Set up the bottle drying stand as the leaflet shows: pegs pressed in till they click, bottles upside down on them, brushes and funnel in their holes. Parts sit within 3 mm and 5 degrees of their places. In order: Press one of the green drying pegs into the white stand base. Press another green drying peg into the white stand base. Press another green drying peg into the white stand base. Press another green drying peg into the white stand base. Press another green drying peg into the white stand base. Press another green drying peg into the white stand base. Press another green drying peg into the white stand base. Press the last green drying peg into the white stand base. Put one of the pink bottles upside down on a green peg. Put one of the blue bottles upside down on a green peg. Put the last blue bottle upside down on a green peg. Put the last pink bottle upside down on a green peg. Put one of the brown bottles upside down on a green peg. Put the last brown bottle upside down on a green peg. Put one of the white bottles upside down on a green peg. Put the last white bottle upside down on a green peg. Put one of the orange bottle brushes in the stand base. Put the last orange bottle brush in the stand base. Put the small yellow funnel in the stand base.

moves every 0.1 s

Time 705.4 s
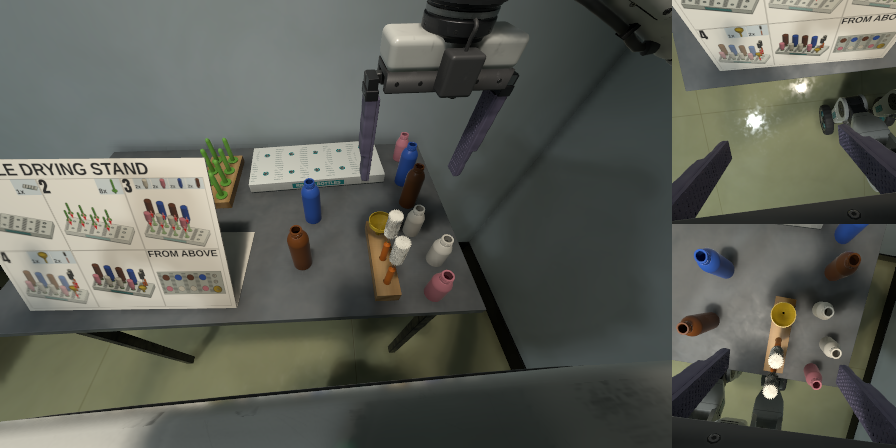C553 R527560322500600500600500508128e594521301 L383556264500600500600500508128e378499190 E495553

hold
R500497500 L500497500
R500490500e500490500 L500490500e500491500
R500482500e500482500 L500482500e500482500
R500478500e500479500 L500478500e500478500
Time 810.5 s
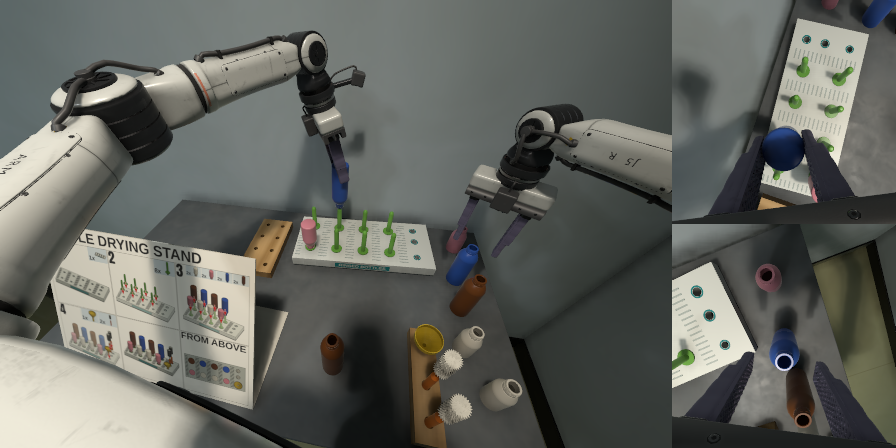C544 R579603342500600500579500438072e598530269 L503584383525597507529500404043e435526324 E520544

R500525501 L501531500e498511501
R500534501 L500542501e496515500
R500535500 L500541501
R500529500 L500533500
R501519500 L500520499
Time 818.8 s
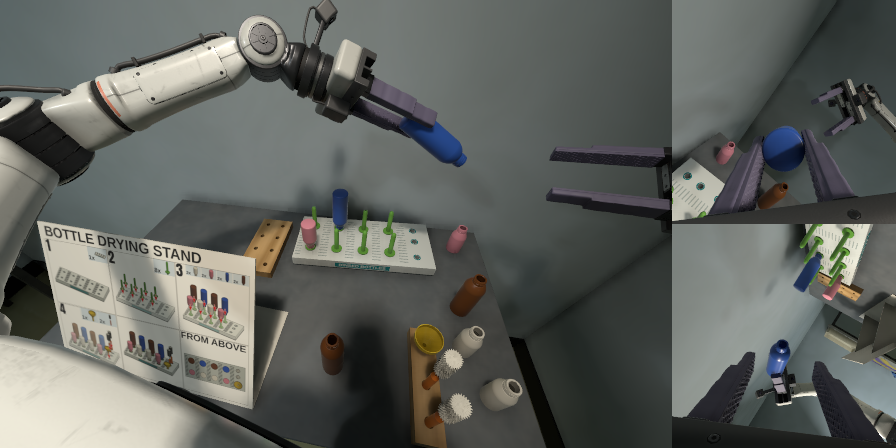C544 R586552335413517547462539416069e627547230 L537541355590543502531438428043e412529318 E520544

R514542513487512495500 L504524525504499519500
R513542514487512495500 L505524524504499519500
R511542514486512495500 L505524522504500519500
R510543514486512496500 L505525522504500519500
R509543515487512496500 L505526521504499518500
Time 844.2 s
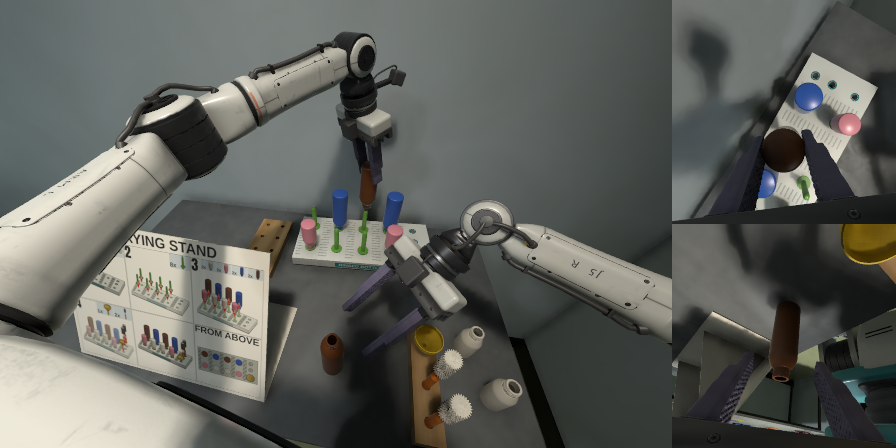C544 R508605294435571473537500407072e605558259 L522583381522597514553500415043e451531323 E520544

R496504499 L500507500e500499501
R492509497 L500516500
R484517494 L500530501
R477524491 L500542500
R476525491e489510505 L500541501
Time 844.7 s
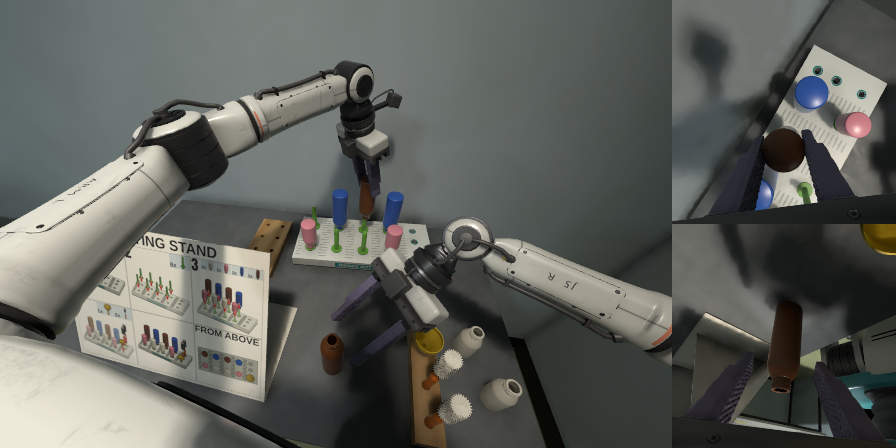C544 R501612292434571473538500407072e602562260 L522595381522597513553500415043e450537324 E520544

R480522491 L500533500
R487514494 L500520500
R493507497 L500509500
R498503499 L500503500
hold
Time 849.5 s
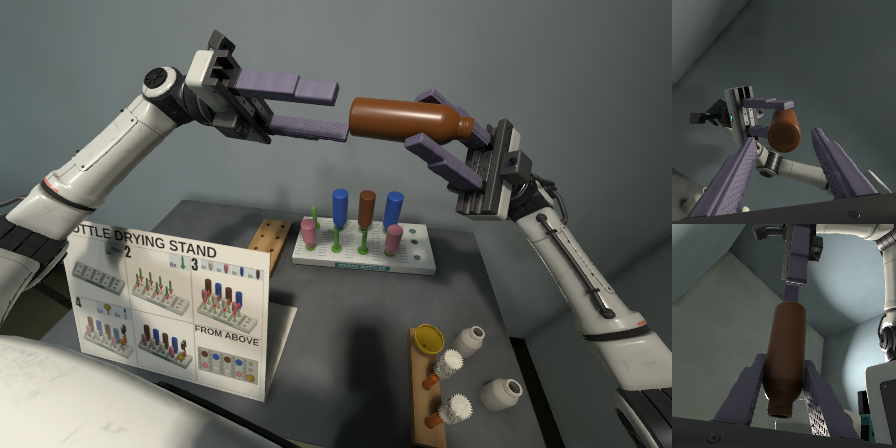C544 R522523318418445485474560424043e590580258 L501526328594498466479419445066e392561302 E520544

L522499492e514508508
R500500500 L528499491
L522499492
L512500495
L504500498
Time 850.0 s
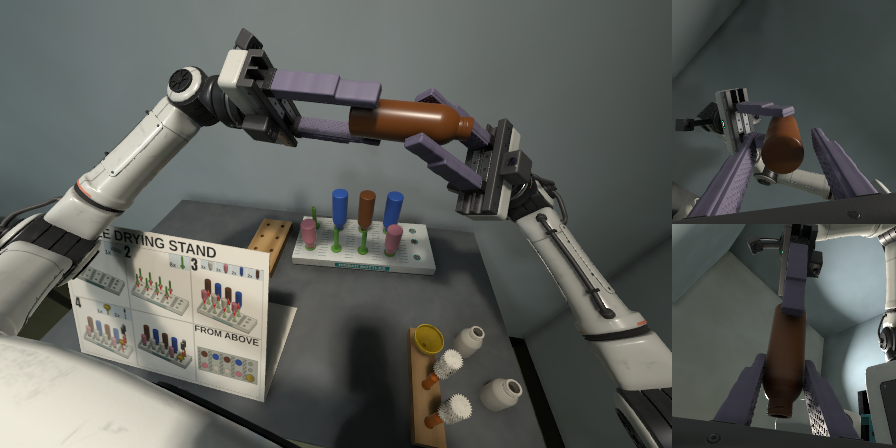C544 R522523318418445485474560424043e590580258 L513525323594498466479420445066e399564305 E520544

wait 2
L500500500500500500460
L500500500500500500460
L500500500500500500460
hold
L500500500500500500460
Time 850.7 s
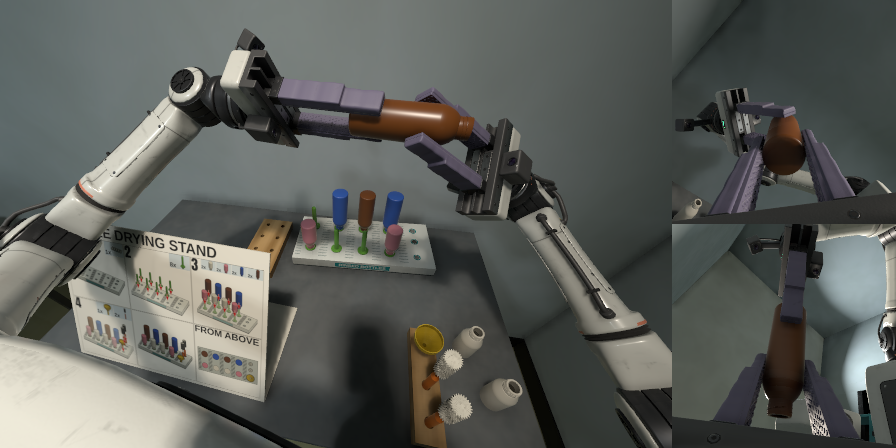C544 R522523318418445484474560424043e590580258 L513525323594499466479420445043e399564305 E520544

L500500500500500500460
L500500500500500500490
L500500500500500500490
R500500500500500500523 L500500500500500500490
hold
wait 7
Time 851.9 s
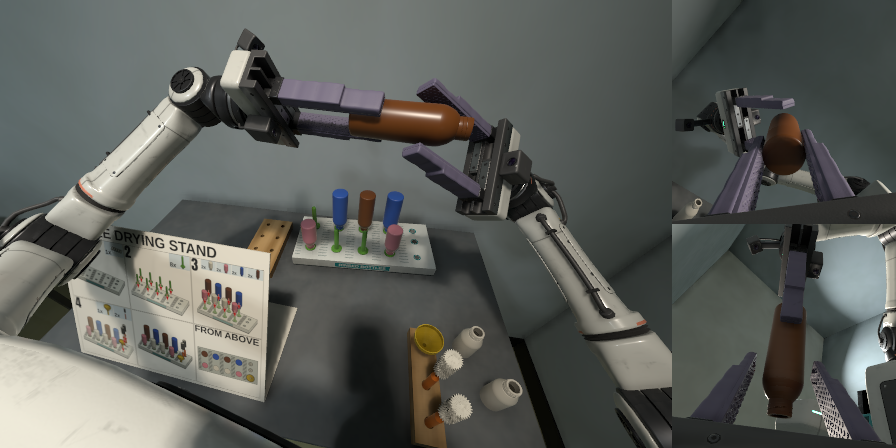C544 R522523318418445484474560424066e590580258 L513525323594499466479420445043e399564305 E520544

hold
R503502501 L497499501
R509506502 L492500502
R517512503 L486501506501500502500
R525518504499500498500 L480503509502500505500
R528522505498500494500 L478506514504500510500
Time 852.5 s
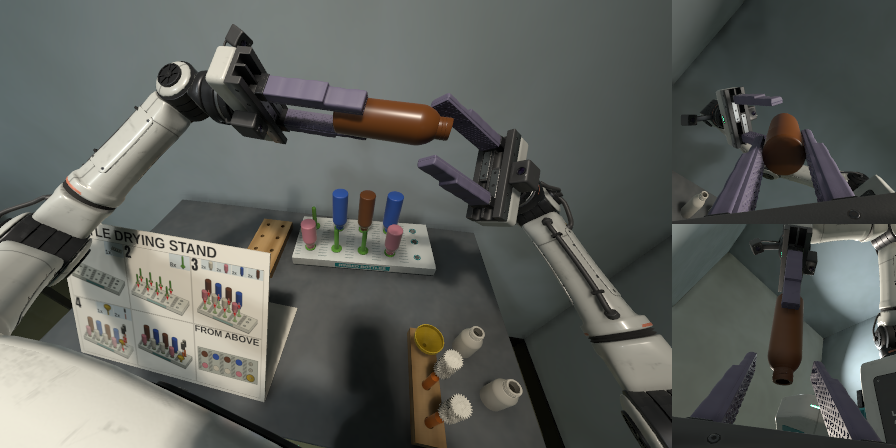C544 R529528320418445485475559424066e592580257 L507526326594502466482420443043e396562304 E520544

R526524503497500488500 L480511518506500514500
R524527501496499483500 L482514522506500516500
R523529499495499482500 L485516524506501517500
R522530497495500482503 L487517526506501518500
R523532495495500482500 L488518527507500518500
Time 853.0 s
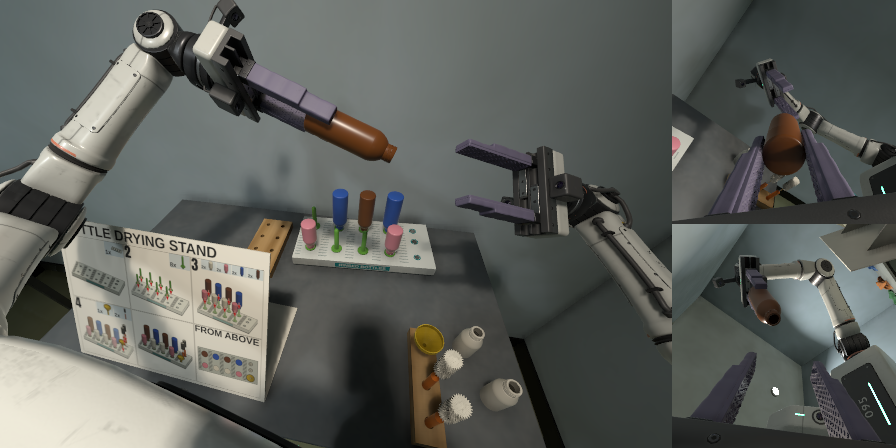C544 R543543320405470488492558419066e603572253 L498533338588534467505424435043e399551310 E520544

R523533494495500483500 L489519527507500517500
R522533494495499483500 L490520528507500517500
R522534493495499482500 L491521528507500517500
R523534493495500482500 L491522528507500517500
R523535492495500483500 L492522527507500517500
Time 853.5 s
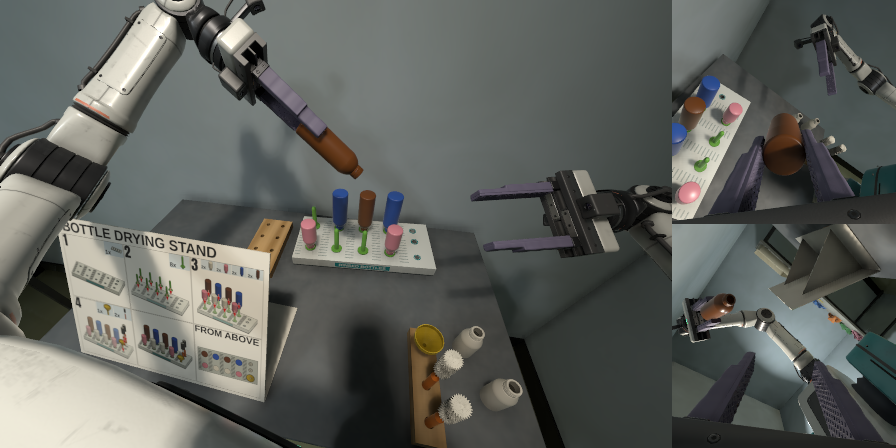C544 R555562316401502489510549413069e610565250 L492545354572564473526439426043e410541318 E520544

R522535491495499483500 L493522527507500518500
R522536491494499482500 L494523528507500518500
R522536492494499482500e507487498 L494523528507500517500
R522536491495499483500 L494524527508500517500
R521537491495499483500 L494525526508500517500
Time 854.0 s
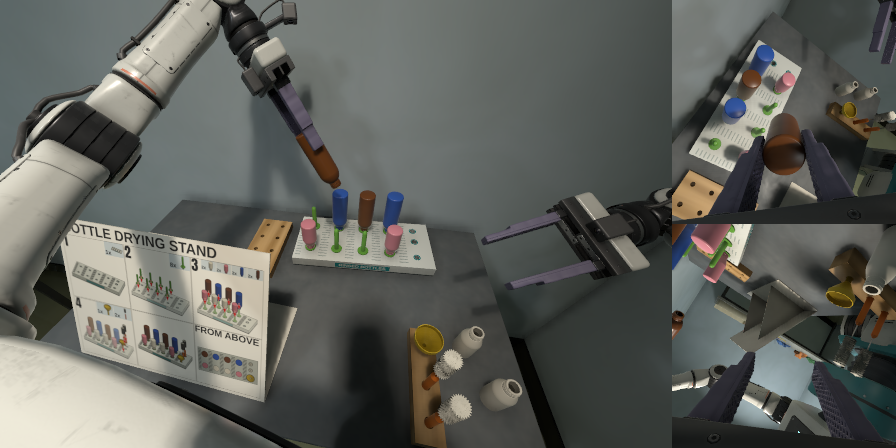C544 R568582312406532486525533409069e614560248 L488558368546587482543460419043e424533322 E520544

R520538490494499482500 L495525525507500517500
R520538490494499482500 L495526525507500517500
R518538490494499483500 L495526523508500517500
R516539490494498483500 L495527521508500517500
R511538489495498483500 L496528517507501516500
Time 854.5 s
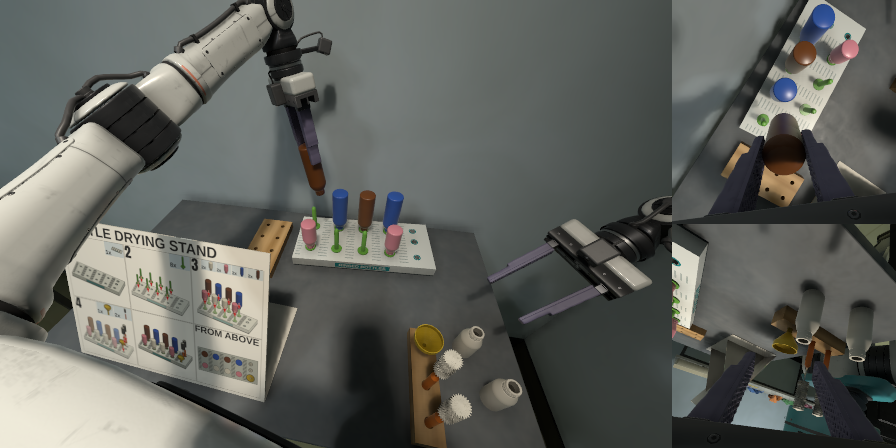C544 R578603306422559478535512407069e615559247 L484572381516599494552486416043e438529324 E520544

R504536489495499483500 L497528512506501515500e516503500
R498529491496499487500 L497524507505500510500e506504501
R494516495498499494500e500502498 L499516503502500504500
R494506498 L499509501
R497502499 L500504500
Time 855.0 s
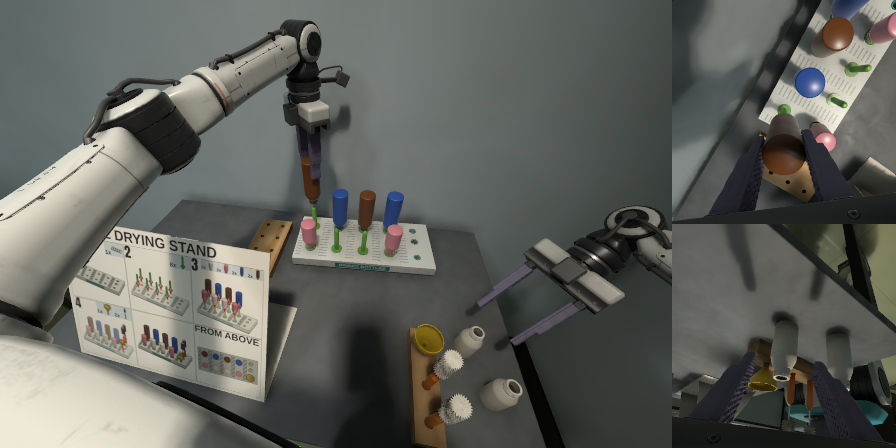C544 R578616302434571473538500407069e616560245 L483583385500600500552500415043e442530324 E520544

hold
hold
hold
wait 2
L500499499
hold
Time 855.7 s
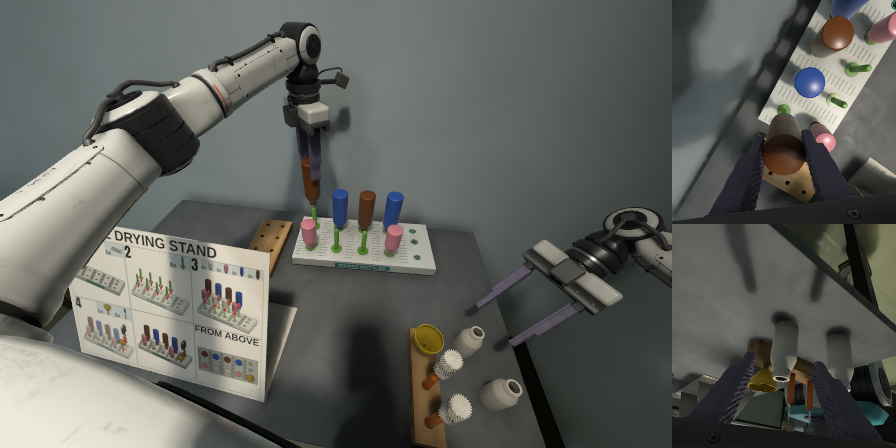C544 R577616302434571473538500407069e616560245 L483583385500600500552500415043e442530324 E520544

hold
hold
R497504499 L501507500
R492509497 L501516500
R484518493 L500531500
R478525491 L500542500
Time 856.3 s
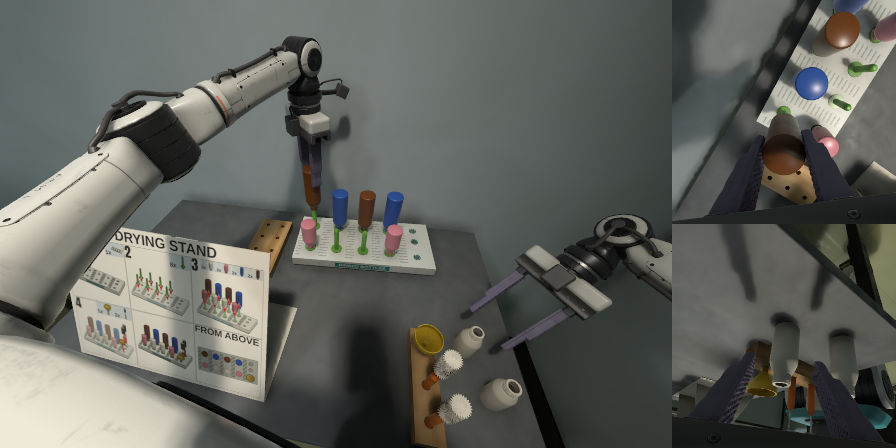C544 R573620300434571473538500407069e616563244 L483590385500600500552500415043e441534324 E520544

R478525491 L500541500
R481520492 L500532501
R488513495 L500520500
R494507497 L500510500
R497502499
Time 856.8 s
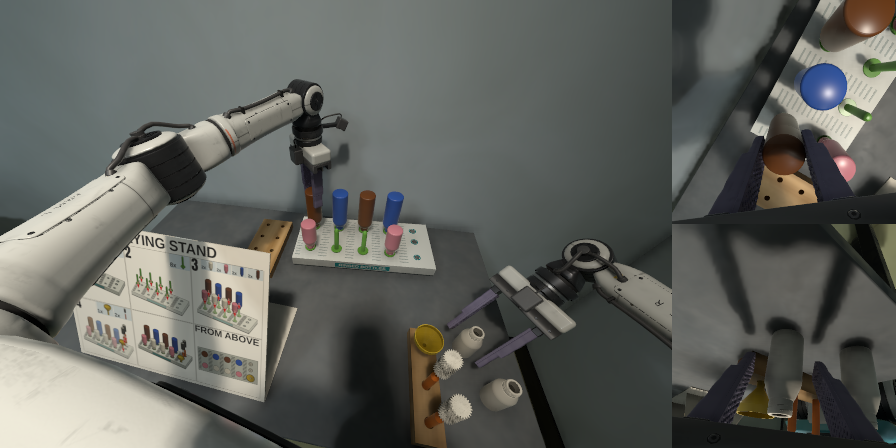C544 R565630297434571473538500407069e615567241 L483605385500600500552500415043e440542324 E520544

hold
hold
R500500500500500500460 L500500500500500500519
R500500500500500500460
R500500500500500500460
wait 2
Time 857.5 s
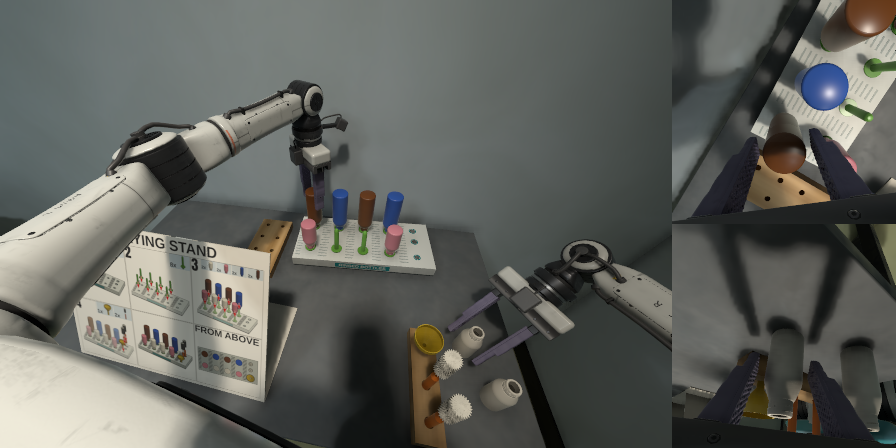C544 R565630297434571473538500407048e615568241 L483605385500600500552500415062e440542324 E520544

R500500500500500500460
R500500500500500500490
R500500500500500500490
R500498500500500500490 L500496500
R500493500 L500489500
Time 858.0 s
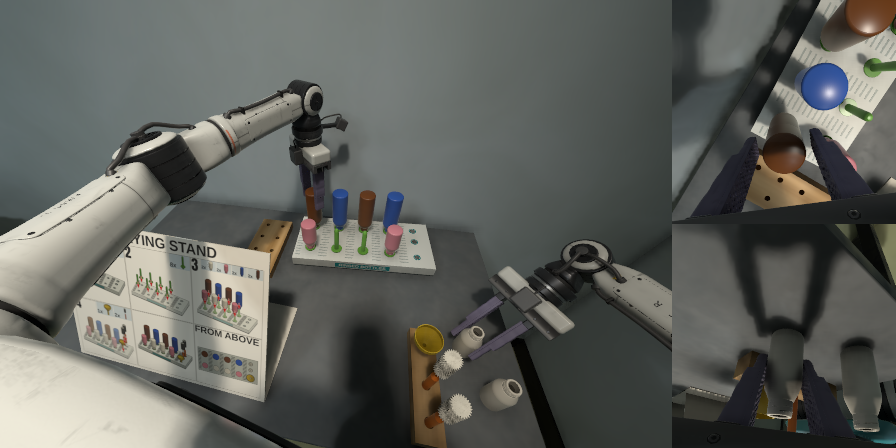C544 R565630297434571473538500407039e615568241 L483605385500600500552500415062e440542324 E520544

R499484500501500502500 L501479499500500499500
R497473501502500507500 L501469498499500497500
R493467502503500512500 L502464495497499492500
R490466502503500515500 L505465490495499487500
R487465502503500517500 L506467483494499484500
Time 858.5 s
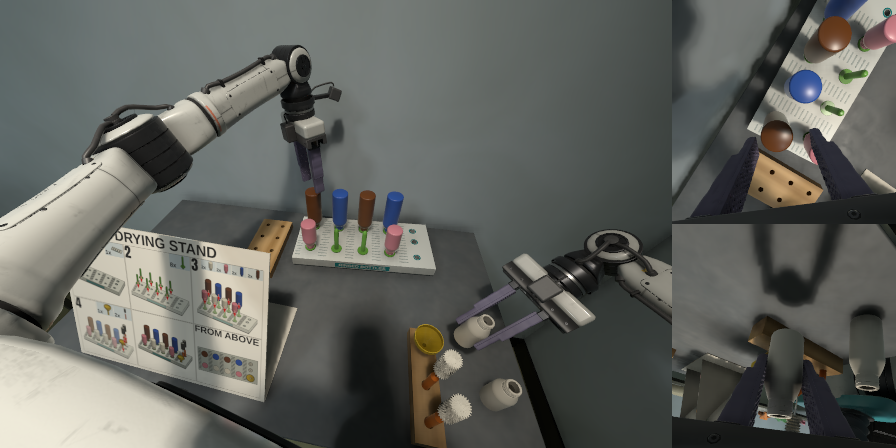C544 R562615297424561476537510407039e617566239 L485589382512599496552490415062e435537324 E520544

R485465502504500517500 L506468478493499483500
R484466502504501517500 L506469475493499483500
R483465502504501517500 L507470473493499483500e471504494
R483465503504500517500 L506471471493499483500e468505491
R482465503504500517500 L506471469493499483500
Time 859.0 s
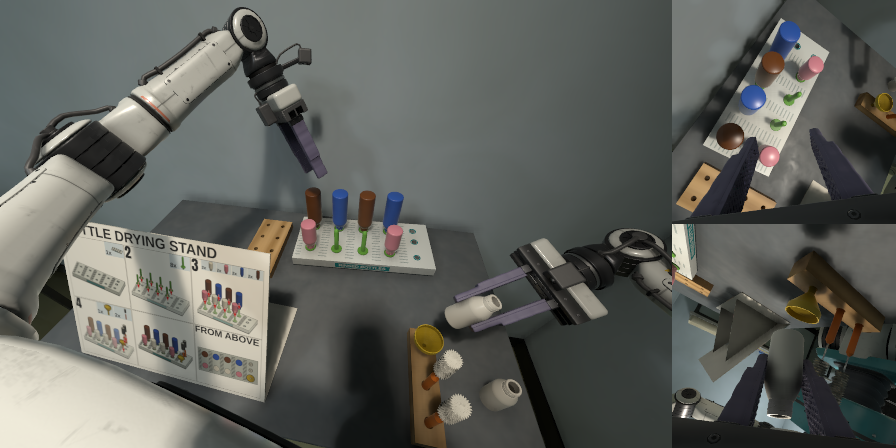C544 R553596299408535481530528409039e617569237 L488571368543589485547464419062e419539321 E520544

R482465503504500517500 L506473468493499483500
R482465503504500517500e497506499 L507473468493499482500
R482465502504501517500 L506474467493499482500
R482464502504501517500 L506474466493499483500
R481464503505500517500 L507474464493499483500
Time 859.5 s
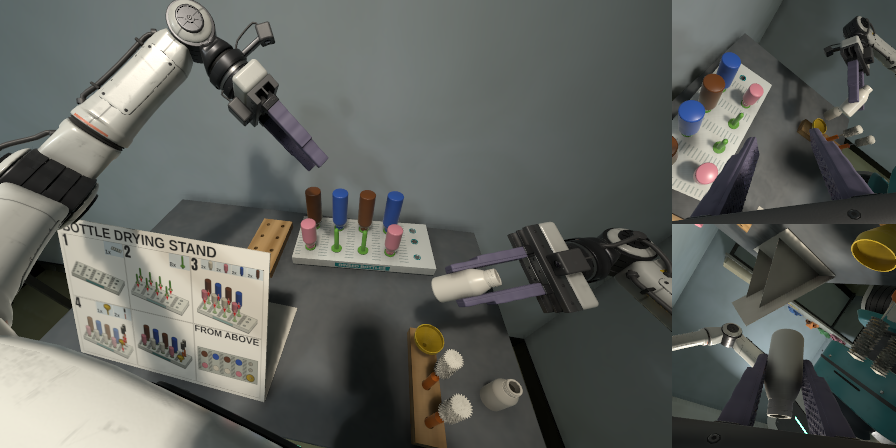C544 R543576300402506483518543412039e615573236 L491556350569569478533442426062e403545314 E520544

R481464503505500517500 L507476464493499482500
R482464503504500516500 L507477465494499482500
R482463503504501516500 L508477464494499482500
R481463503504501517500 L508477464493500482500e473505475
R481464503504500517500 L508478464493500482500e475502475
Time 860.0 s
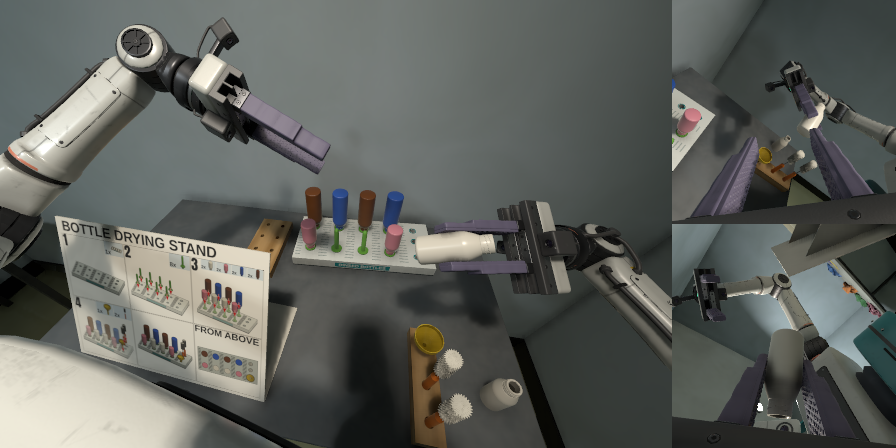C544 R533555302404477483502554416039e608579239 L495543330588539473513426434062e388550301 E520544

R481464503504500517500 L510479465494499482500e478504475
R481464504504501517500 L512481465494499482500e481504476
R481465504505501517500 L515483468494499483500e491513483
R481466504505501516500 L519487474495499484500e502527491
R484471504503500513500 L519492482496500488500e508528498
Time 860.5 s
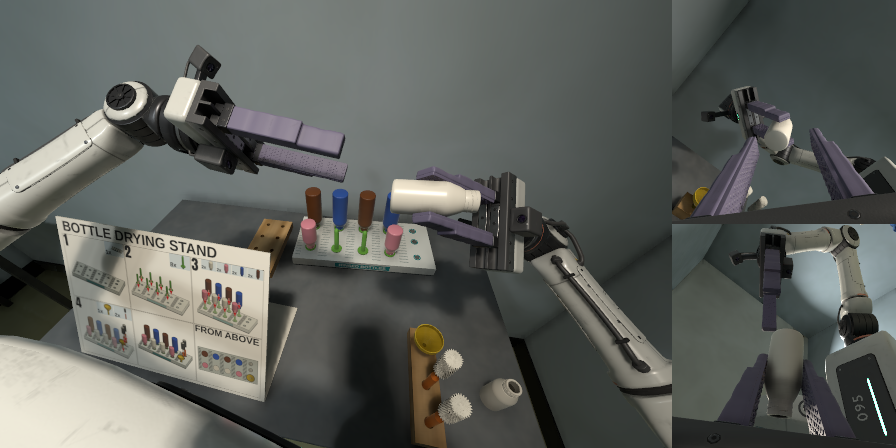C544 R522536304416450480483559421039e597586246 L503533312596506473489419442062e381557291 E520544

R489479504502500510500 L515496491e510517504
R494488502 L509499497500500499500e507506505
R497496501500501502500 L504501499e502502502
L501500499e500501500
hold
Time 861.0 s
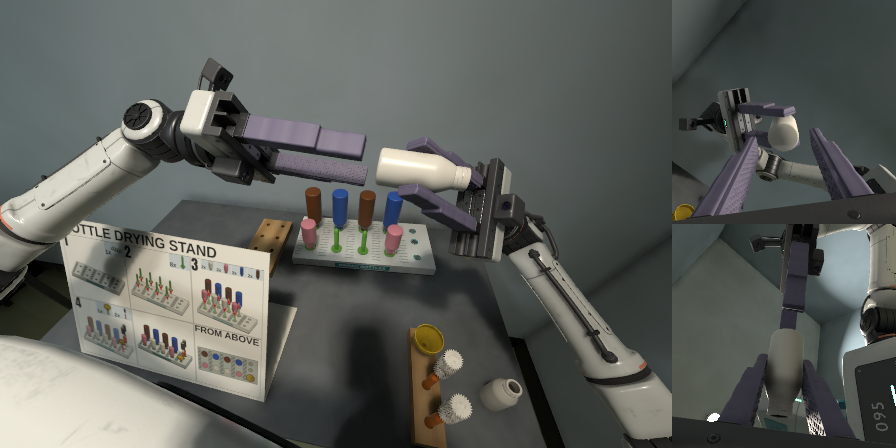C544 R518530305421442479477559422039e592588249 L507532310596501473485419443062e384561292 E520544

hold
hold
hold
L500501501
hold
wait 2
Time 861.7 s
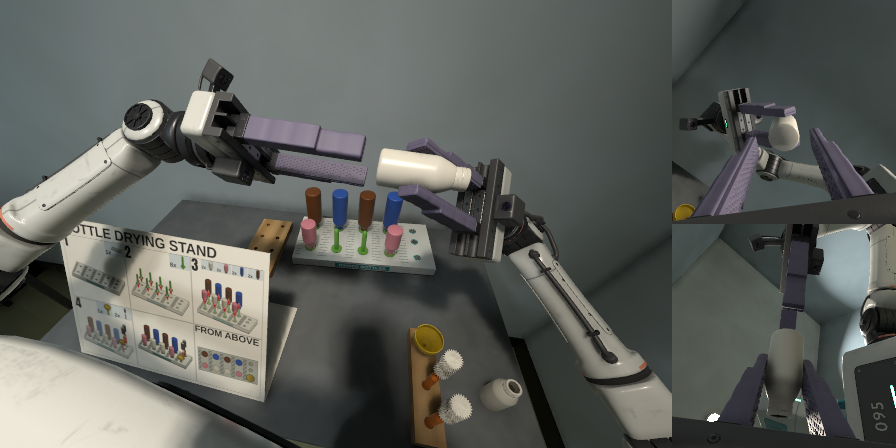C544 R518530305421442479477559422039e592588249 L507532310596501473485419443062e384561292 E520544

L506500498
L514500497
L523500494
L527500492
L521500494
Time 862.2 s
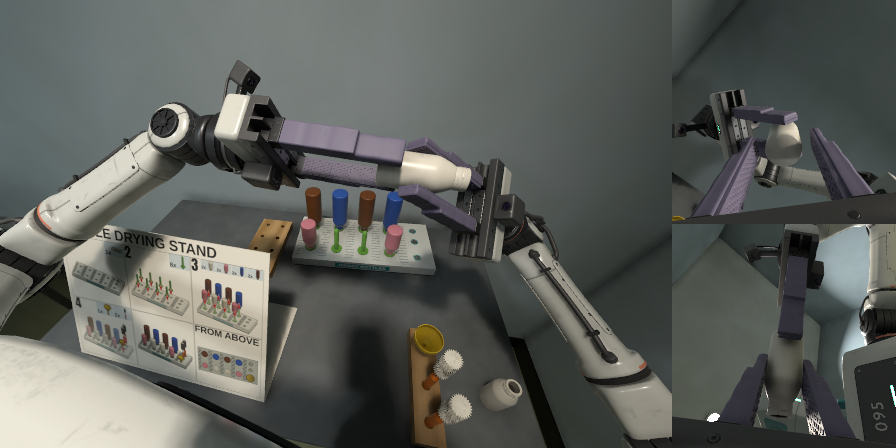C544 R518530305421442479477559422039e592588249 L518532307596501473485419443062e390564298 E520544

L512500497500500500500
hold
hold
L500501500500500500460
L500501499500500500460
L500500500500500500460
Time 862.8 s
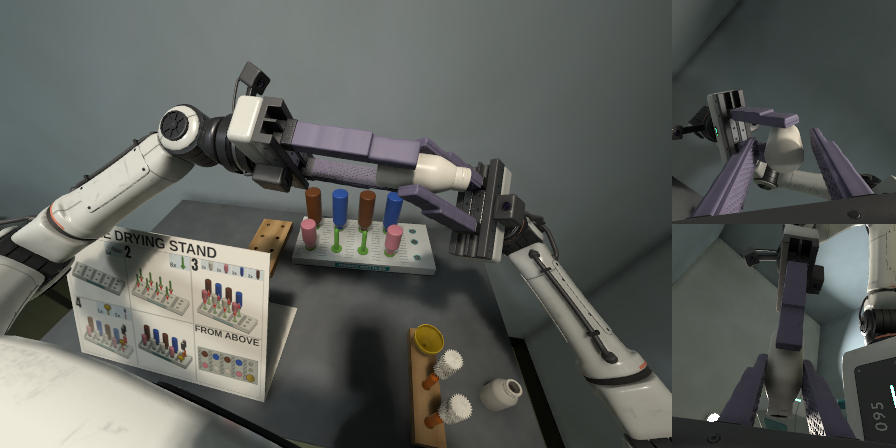C544 R518530305421442479477559422039e592588249 L520532306596501472485419443054e392564299 E520544

L500500500500500500460
L500500500500500500490
L500500500500500500490
R500500500500499500523 L500500500500500500490
hold
hold
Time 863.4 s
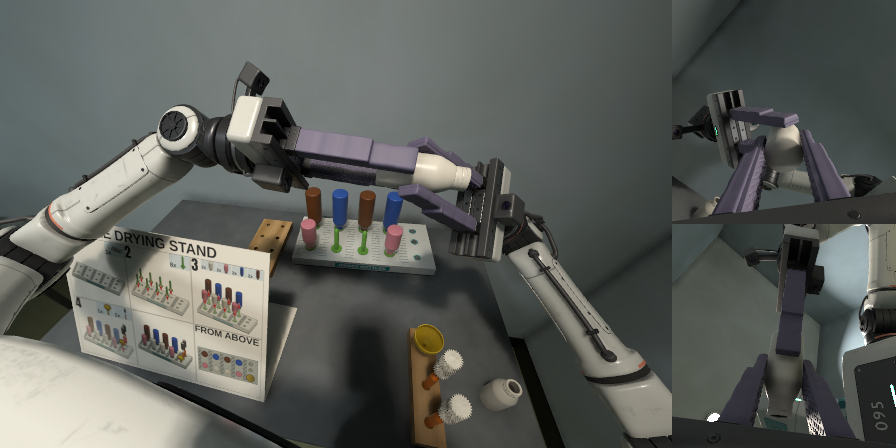C544 R518530305421442479477559422039e592587249 L520532306596501473485419443039e392564299 E520544

R500500499500500500500
hold
hold
R501500501 L499500500
R506504502 L495500501
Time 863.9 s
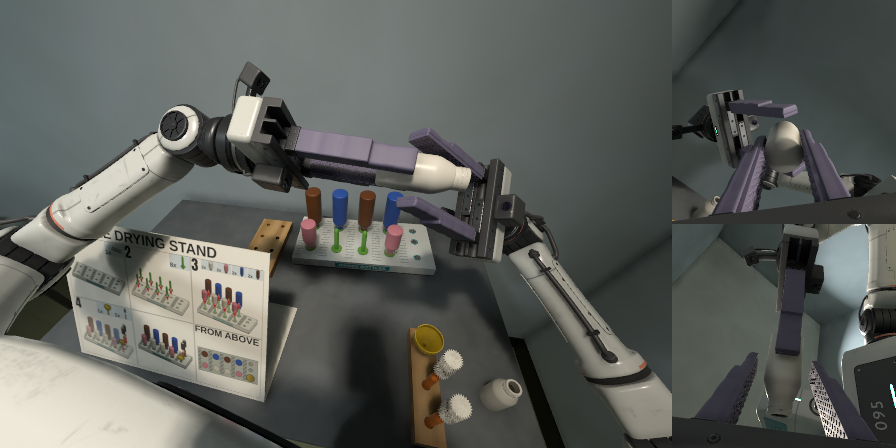C544 R519530305421442479477559422062e592588249 L519533306596501472485419443039e392564299 E520544

R512509503 L489500503e491495494
R520516505500500498500 L483501507501500503500
R526521506499500495500 L479504510502500507500
R528524505498500490500e521487494 L481508515503500512500
R527526501496500485500 L485513520504500516500
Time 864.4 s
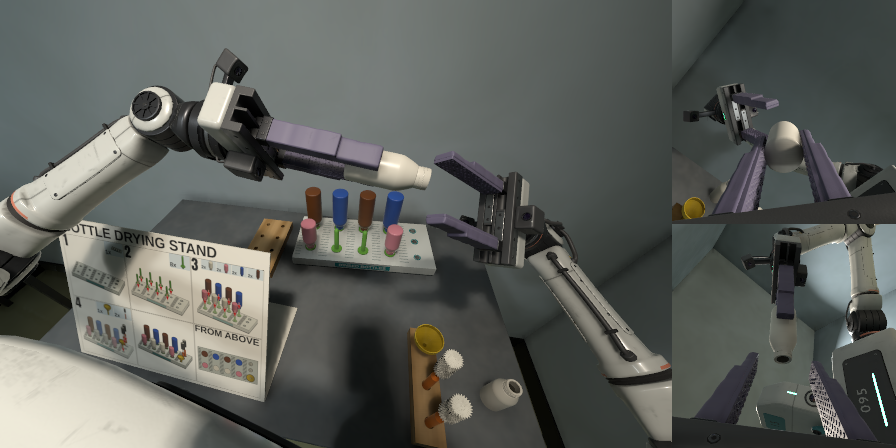C544 R530539307417448480482559421062e597585247 L511534311595512473493420441039e386558297 E520544

R527527497496500483500 L488516523505500518500
R527528495496500482506 L490518525505500518500
R528528494495500482500 L492520526505499517500
R528529493495500482500 L494521526505499517500
R528529492496500482500 L495521525505500518500
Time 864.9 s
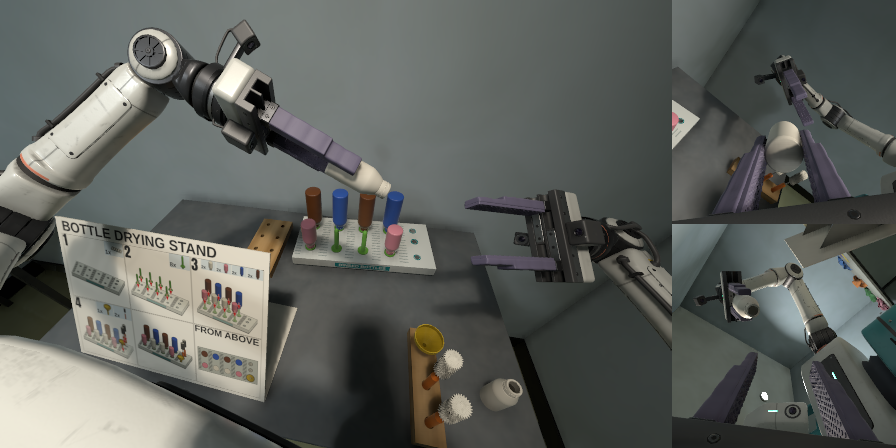C544 R545555304404477484501554416068e611576240 L505545325586545476519428434039e393551305 E520544

R529529491496499482500 L496522526505500518500
R529530490495499482500 L497523525505499517500
R529530490495500482500 L497523525505499517500
R528530489496500482500 L497523524505499518500
R528531488496499482500 L497524524505500518500
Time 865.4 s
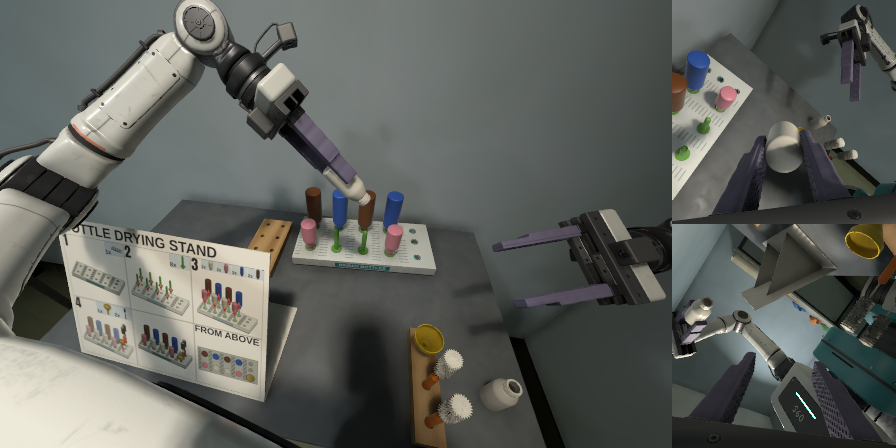C544 R562571299402510484518543412068e618568235 L503557339566573481541444428039e405546315 E520544

R528532487495499482500e510485492 L497525524506500517500
R527532487495500483500 L498525523506499517500
R526532486495500482500 L498525522505499517500
R525534486495499482500 L498526521505500517500
R524534485495499482500 L497527520505500517500
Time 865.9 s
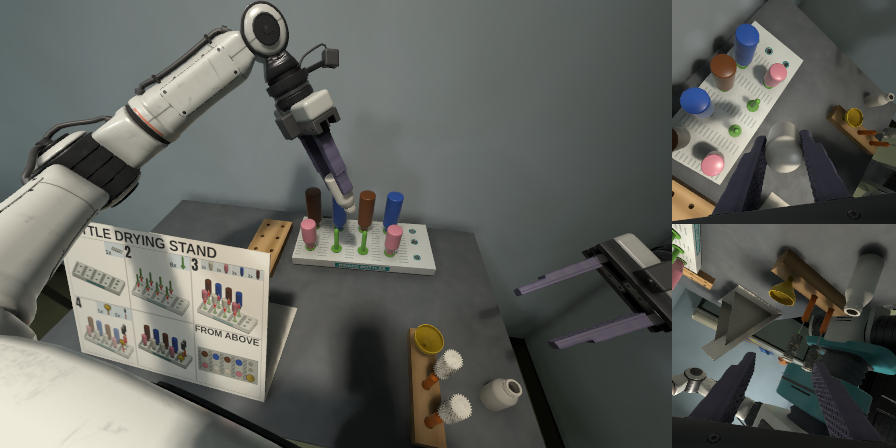C544 R577590291410540481531526408068e623562230 L502572351538592489556467424039e419541321 E520544

R522535484495500482500 L497527520506499518500
R518536483495500482500 L498526518506500518500e527491506
R514537483495499482500 L498526516505500517500
R507536485495499483500 L497528513505499515500
R500532486496499484500 L497528509505500513500
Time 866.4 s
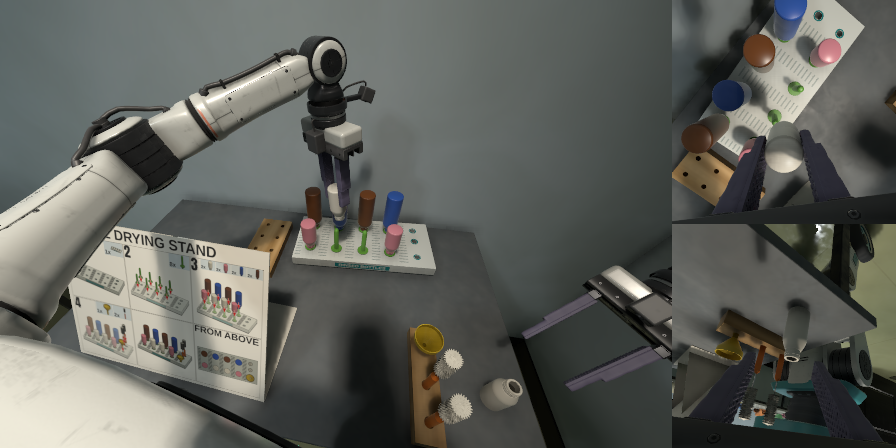C544 R585609282428565475537505407068e625560224 L500586361507600498563494423039e434538324 E520544

R495522490498499490500 L498521505503500507500
R494511495 L500513502501500502500
R496505498 L500506500
R498501500
hold
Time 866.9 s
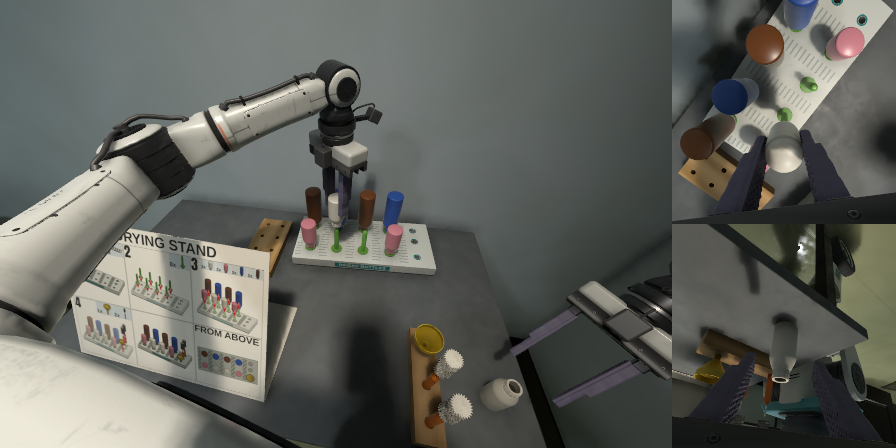C544 R583616279435571473538500407068e625561223 L500593362500600500563500422039e436540324 E520544

hold
hold
hold
R497504499 L500507500
R492509497 L501516500
R484517493 L501531500
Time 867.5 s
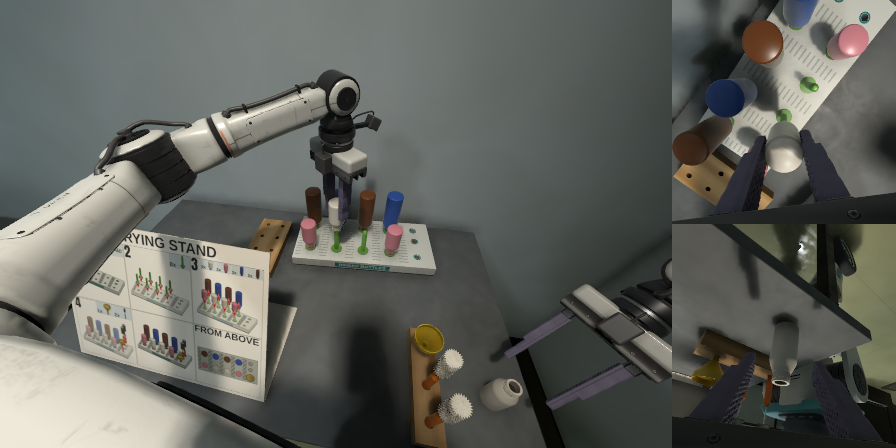C544 R580619278435571473538500408068e625562222 L500598362500600500563500422039e436542324 E520544

R478524491 L500542500
R477524491500501500500 L500541500
R481521493e499505496 L500532501e499511498
R488514495 L500520500
R494506497 L500509500
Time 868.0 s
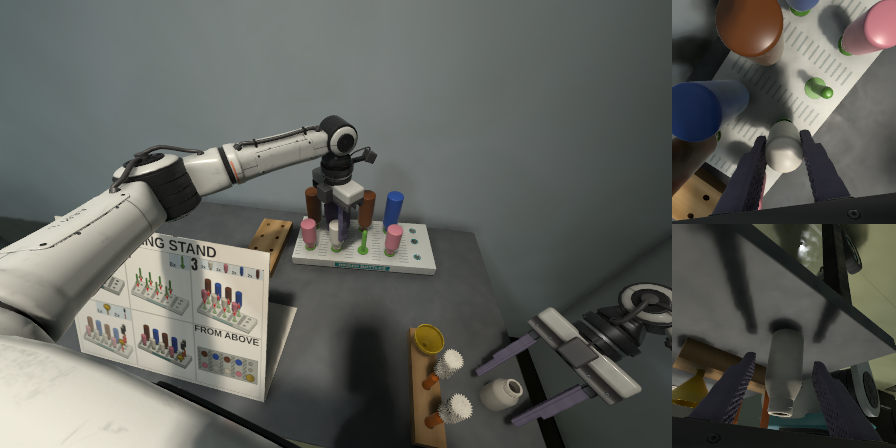C544 R571629274434571474537500407068e624565220 L500615362500600500563500422039e436550323 E520544

R497502498 L500503500
L500501500
hold
R500500501500500500460 L500501500500500500519
R500500501500500500460
R500500500500500500460
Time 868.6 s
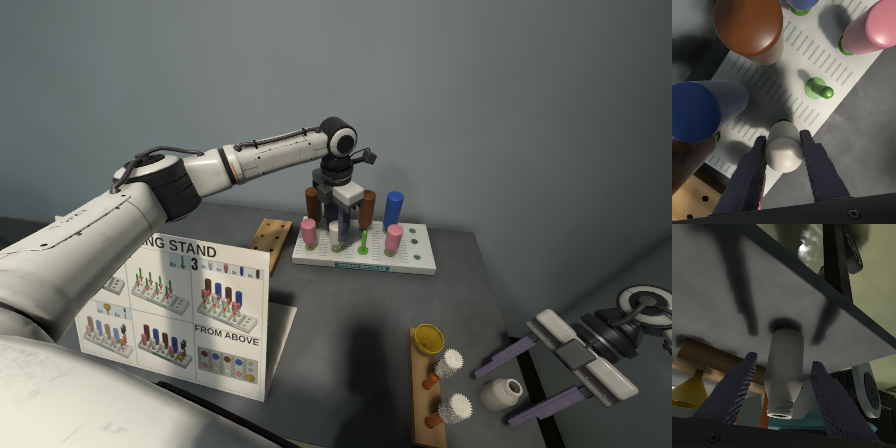C544 R570630274434571474537500407053e624566219 L500615362500600500563500422044e436550323 E520544

R501500500500500500460
R500500500500500500490
R500500500500500500490
R500499500500500500490 L500499500
R500495500 L500493500
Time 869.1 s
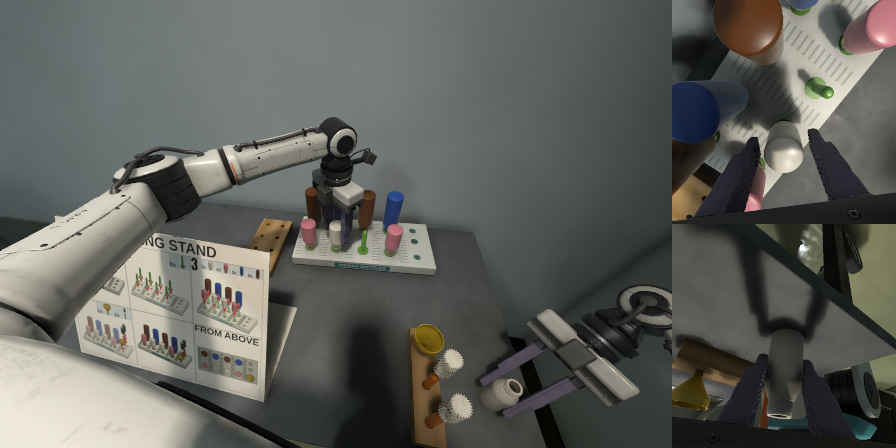C544 R570629274434571474537500407039e624566219 L500615362500600500563500422058e436550323 E520544

R499489500500500501500 L500485500
R497480502501500505500 L501475499499500498500
R493471505502500510500 L501469499498500494500
R488467509502500514500 L501470497496499489500
R483466512503500516500 L501474493494499485500
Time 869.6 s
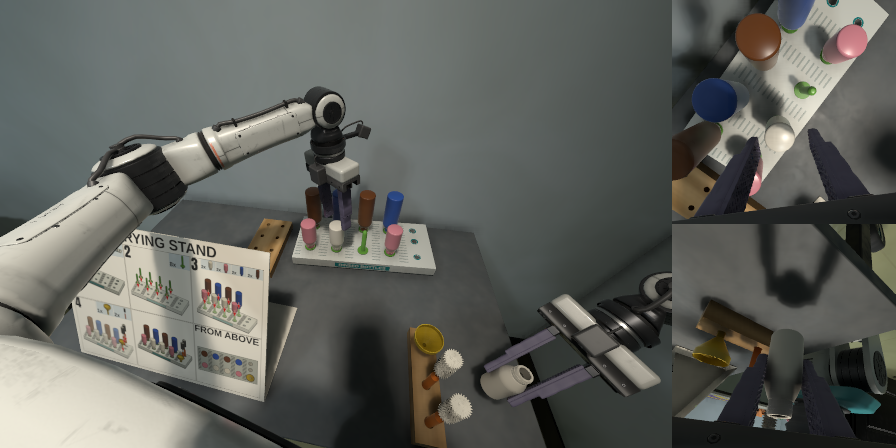C544 R566615277424560476536509407039e625564219 L500601361512599496563489423058e431546323 E520544

R480466515503500517500 L500475491494499483500
R479467515503500517500 L499474489494499483500
R478467516503501517500 L499473488494499483500
R477468516503501517500 L498474487494499483504
R476469517503501517500 L497474486495499483500e470501489
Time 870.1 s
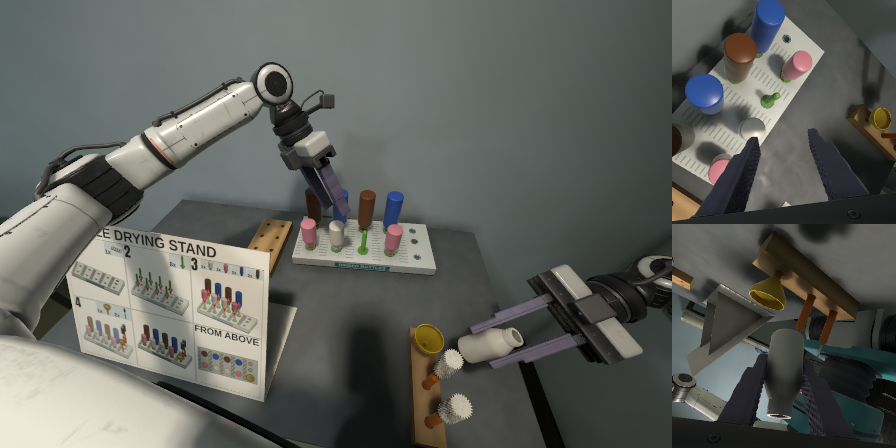C544 R554597286408534479530526408039e622568224 L500586354544589487556461427058e416548319 E520544

R476468517503501517500 L496474485495499483500e470502487
R477468517504501517500 L496473484494498483500
R477469517504501517500 L495474484494498483500
R477470517503500517500 L495474483494499483500
R477470517503500517500 L496474482494499483500
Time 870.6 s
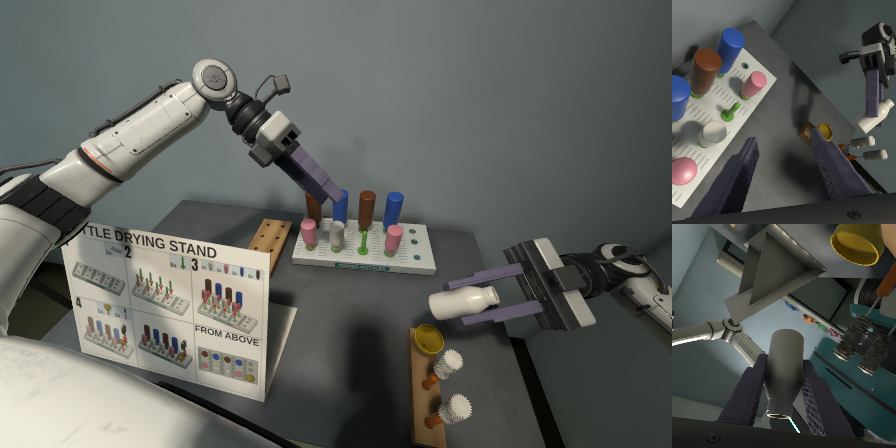C544 R543582294402507481520539410039e615575232 L497573346568571481544440433062e400551311 E520544

R477469518503501517500 L496474482495499482500
R477469518503501517500e483511516 L496473482495499482500
R477470517503501517500e482510517 L496474481495499483500
R477470517503501517500 L497474480495499483500
R478471517503501517500 L498474479495499482500
